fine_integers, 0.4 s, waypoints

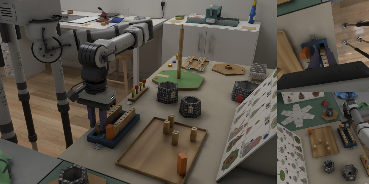R 556 -142 47, 0 -1 -100, -100 -3 0, 26. Camera 987 -705 495, -41 80 -43, 89 46 0
55609,-14228,4693,22558,-21792,50,2585

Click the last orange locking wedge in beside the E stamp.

55700,-14183,6195,22570,-21790,25,2616
